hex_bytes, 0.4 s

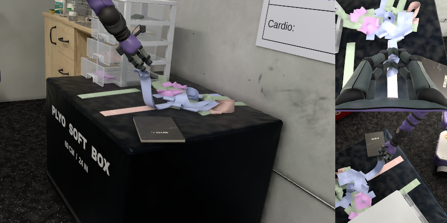R -63 287 1347, 53 75 39, 59 0 -81, 0, tips 18 -2 147, 18 7 148, -18 6 147, -18 -9 147. Camera 1068, 3 33 94, 100 -10 0

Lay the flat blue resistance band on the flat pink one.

3917D98488007A480DFEE800800800800800800800800800800800800
